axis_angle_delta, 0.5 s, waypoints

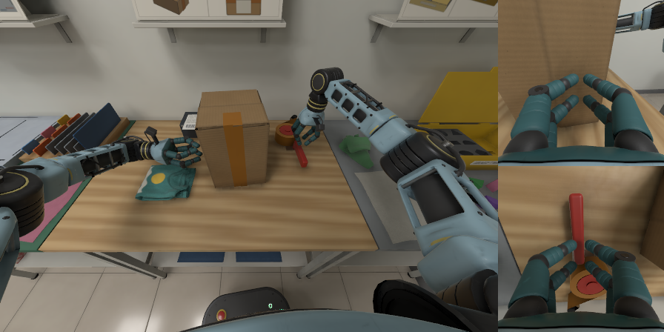R 603 -294 89, 2 8 -100, 10 99 8, 10, tips 19 -13 131, 19 13 131, -19 14 132, -19 -14 132. L 541 99 135, -20 -98 0, -98 20 0, 5, tips 19 11 131, 19 -11 131, -19 -11 132, -19 11 131. Base. Head -9 49. Camera 132 -12 513, 65 -10 -75, -15 -99 0

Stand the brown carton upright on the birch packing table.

right position: -1.1 0.9 1.9; rotation: 0.69 0.18 -0.70 19.0; gripper: 0.4; thumb: 0.0 0.3 0.0; index: 0.0 -0.3 0.0; middle: 0.0 -0.4 0.0; ring: 0.0 0.3 0.0
left position: -0.1 -0.2 0.0; rotation: 0.75 -0.61 0.26 0.2; thumb: 0.0 0.0 0.0; index: 0.0 0.0 0.0; middle: 0.0 0.0 0.0; ring: 0.0 0.0 0.0
base: 0.0 0.0 0.0
